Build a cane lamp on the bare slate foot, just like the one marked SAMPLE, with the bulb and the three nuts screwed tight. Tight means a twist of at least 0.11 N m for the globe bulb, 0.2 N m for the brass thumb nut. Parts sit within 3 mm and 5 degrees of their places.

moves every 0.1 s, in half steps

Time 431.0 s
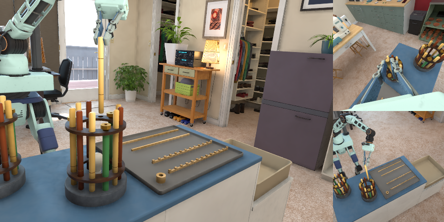C515 R453500431498568426400500503014e376448525

R498510498
R498512498
R500512498
R502510500
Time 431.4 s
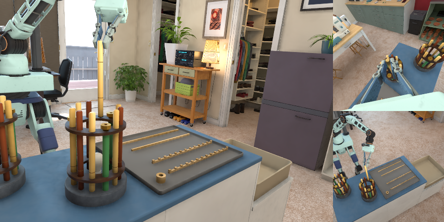C515 R452502431498567426400500503014e377448525

R500510502
R500512500
R500510500
hold
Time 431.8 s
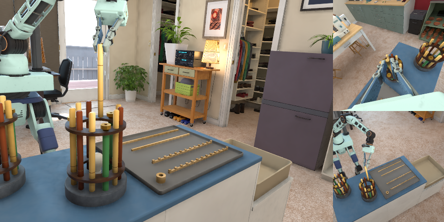C515 R452504431498567426400500503014e377448525

hold
hold
R500508500
R500526500
R502550500
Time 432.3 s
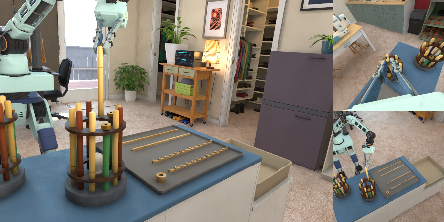C515 R452507431498568426400501503014e377448525

R502576502500500502500
R502588502498500502500
R502592502
R502584502
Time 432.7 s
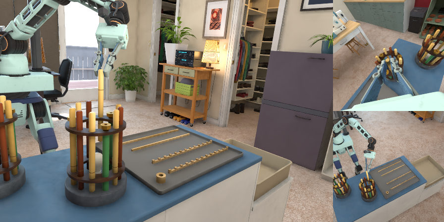C515 R453522431497567426400499503014e382453526

R502562500
R500548502
R500538502
R500536500
